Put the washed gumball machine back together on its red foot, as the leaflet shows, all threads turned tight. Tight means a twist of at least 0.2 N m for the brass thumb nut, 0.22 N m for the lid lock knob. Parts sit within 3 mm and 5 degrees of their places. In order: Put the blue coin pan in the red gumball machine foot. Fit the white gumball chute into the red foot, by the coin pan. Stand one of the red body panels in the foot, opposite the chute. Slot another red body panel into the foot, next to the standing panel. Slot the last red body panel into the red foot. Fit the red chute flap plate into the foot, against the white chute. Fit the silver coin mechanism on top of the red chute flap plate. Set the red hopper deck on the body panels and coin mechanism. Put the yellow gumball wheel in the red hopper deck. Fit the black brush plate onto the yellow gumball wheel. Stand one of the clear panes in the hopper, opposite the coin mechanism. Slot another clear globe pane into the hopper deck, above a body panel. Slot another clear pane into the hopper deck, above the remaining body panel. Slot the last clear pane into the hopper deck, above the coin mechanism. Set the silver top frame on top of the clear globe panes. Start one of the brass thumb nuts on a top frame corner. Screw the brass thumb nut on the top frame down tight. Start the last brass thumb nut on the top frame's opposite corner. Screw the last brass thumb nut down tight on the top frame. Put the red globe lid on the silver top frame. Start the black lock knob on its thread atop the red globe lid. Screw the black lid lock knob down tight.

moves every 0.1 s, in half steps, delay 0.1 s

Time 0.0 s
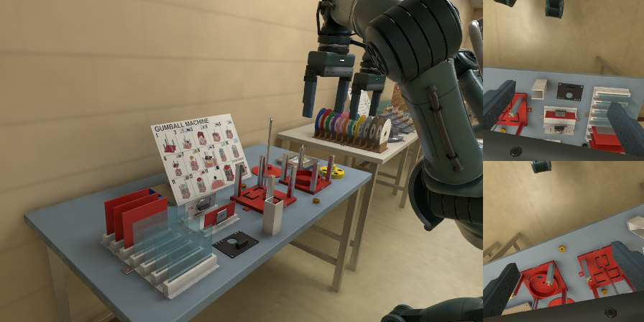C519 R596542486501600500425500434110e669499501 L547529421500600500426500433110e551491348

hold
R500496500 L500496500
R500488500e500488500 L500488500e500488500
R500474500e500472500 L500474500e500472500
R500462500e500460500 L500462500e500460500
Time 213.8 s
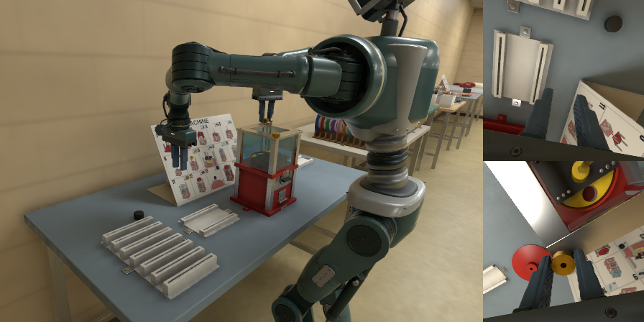C519 R527562544501600500410501457026e592495580 L456590481500600501423500563026e476508413

R500502500503620500500
R500502500500620500500
R500502500500618500500e499486496
R500502500500618500500
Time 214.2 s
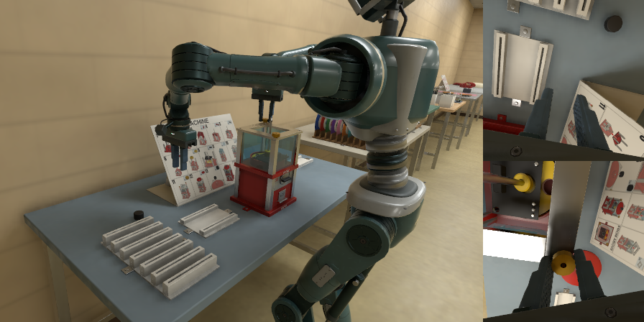C519 R527562544502600500409501541026e591492579 L456590481500600501423500563026e476508413

R500502500501620502500
R500502500501620502500
R500502500502618499500e498482494
R500502500502618499500
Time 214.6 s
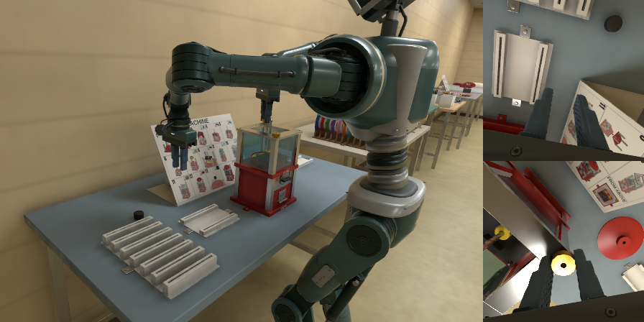C519 R527562544501600500473501596026e591490578 L456590481500600501423500563026e476508413

R500502500503620500500
R500502500501618502500
R500502500501618502500e498480491
R500502500502620499500
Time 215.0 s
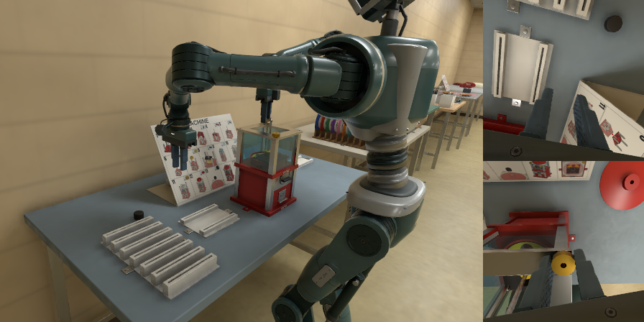C519 R527562544501600500556500583026e591486577 L456590481500600501423500563026e476508413

R499502498502620499500
R499502498500618500500
R499502498500618500500e497476487
R499502498500618500500
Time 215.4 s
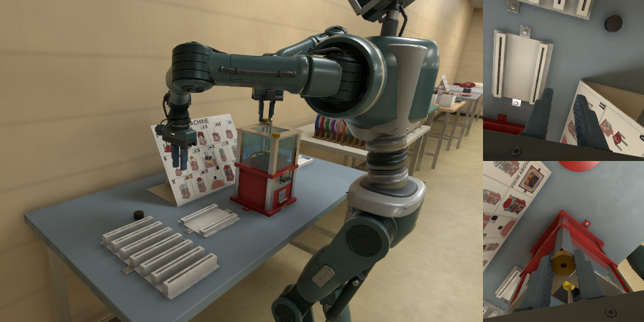C519 R527562544501600499600499510026e590482575 L456590481500600501423500563026e476508413

R499502498502618499500
R499502498502612499500
R499502498500572500500
hold
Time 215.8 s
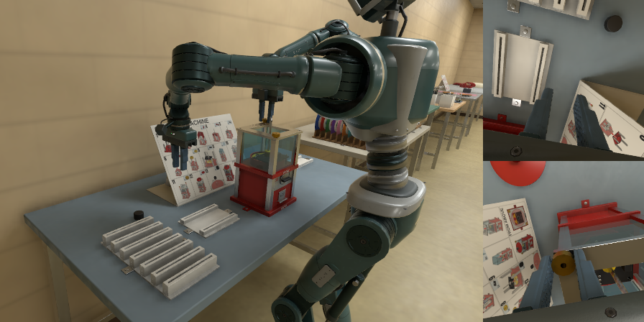C519 R527562544502600500575499434026e590477572 L456590481500600501423500563026e476508413

hold
hold
R499502498500500500510
R499502498500500500509
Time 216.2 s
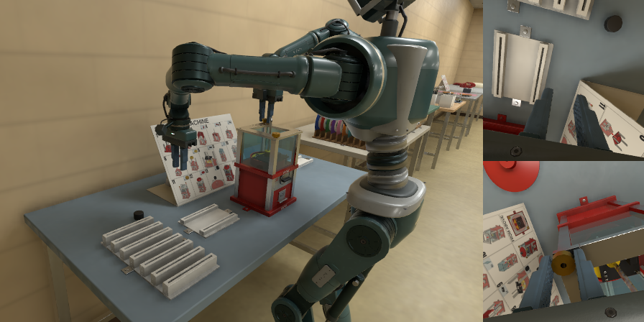C519 R527562544502600500572499430026e590476572 L456590481500600501423500563026e476508413

hold
hold
R500498500500472500500
R500498500500426500500
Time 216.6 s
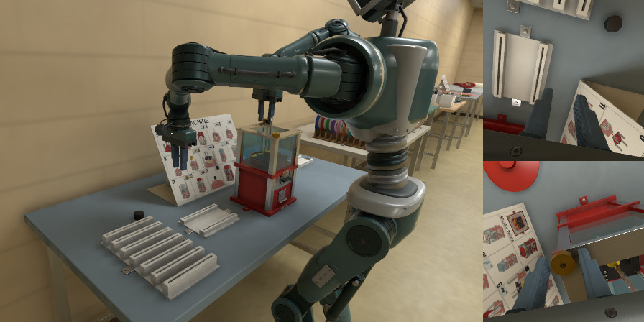C519 R527562543502600500573499432035e589476572 L456590481500600501423500563026e476508413

R500500500498392501500
R501500502498382501500
R501500502500380500500
R500500500500380500500e501514507
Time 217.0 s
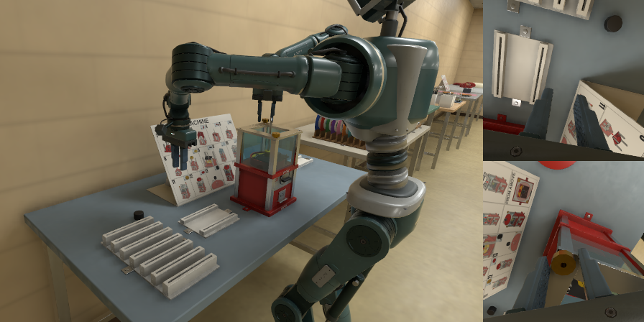C519 R527562544501600499600499502035e590481574 L456590481500600501423500563026e476508413

R499500498500380500500
R500500500500380500500
R501502502499380498500
R500500500499380498500
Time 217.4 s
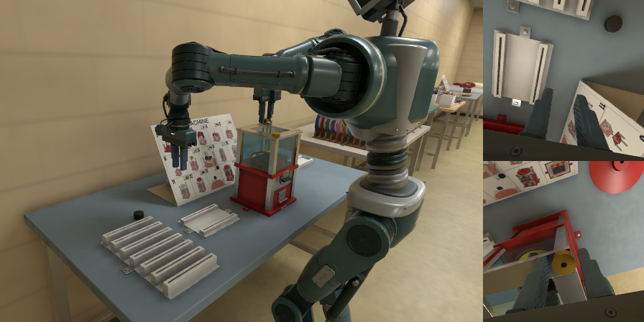C519 R528562543502600500562499579035e591485576 L456590481500600501423500563026e476508413

R500500500500380500500
R500500500498380501500e501512504
R500500500499380498500
R500500500499380498500
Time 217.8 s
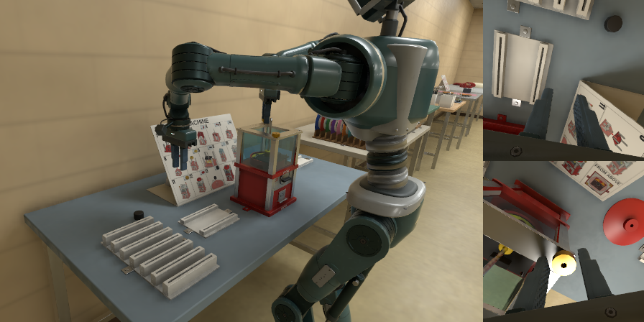C519 R527562544502600500479500598035e591489578 L456590481500600501423500563026e476508413

R500502500498380501500
R500500500498380501500
R500500500500380500500e498508501
R500500500500380500500
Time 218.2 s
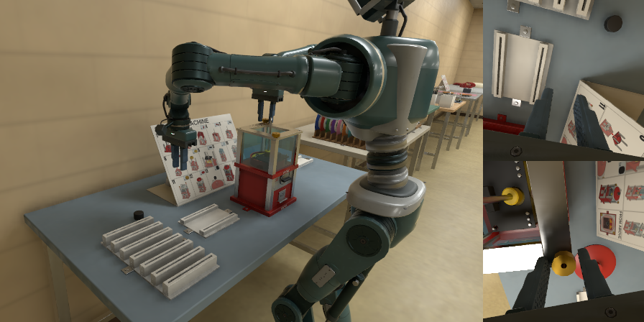C519 R527562543501600500411501545035e591492579 L456590481500600501423500563026e476508413

R500500500499380498500
R500500500499380498500
R498500501500380500500e503508503
R500500500500380500500
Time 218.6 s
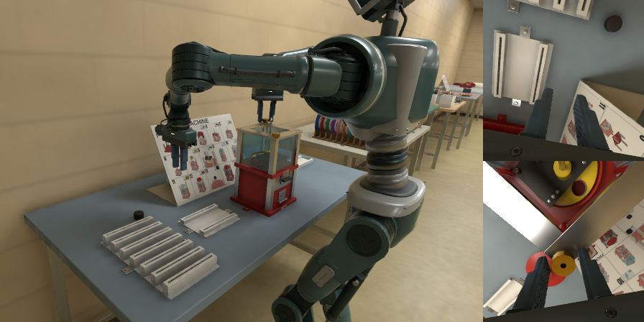C519 R527562543501600500408501460035e591495580 L456590481500600501423500563026e476508413

R500500500499380498500
R500500500499380498500
R500500500500406500500e501504502
R500502500500452500500
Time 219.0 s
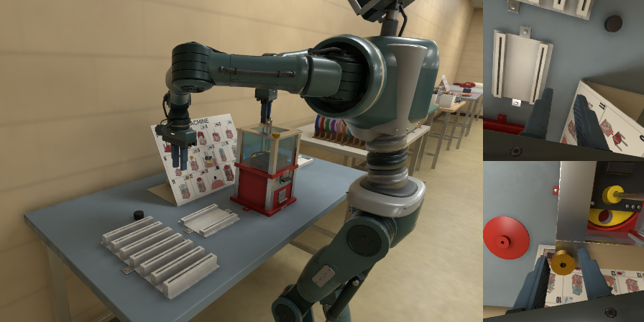C519 R527562543501600500471500404035e592497580 L456590481500600501423500563026e476508413

R500500500
hold
hold
R500500500500500500465
hold
